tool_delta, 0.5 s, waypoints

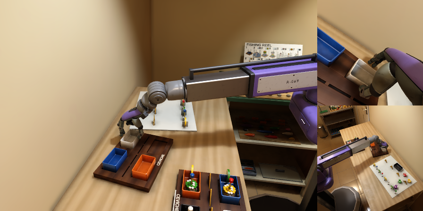R -113 542 786, 1 100 0, -94 1 34, 64, tips 15 8 122, 24 87 123, 6 87 123, -8 32 78, -18 32 70. Base. Camera 599, 0 46 89, 100 -1 0

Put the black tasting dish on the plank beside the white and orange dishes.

R413519480500500490503t500498500i500500500m500501500r500500499l500500500 B500500500
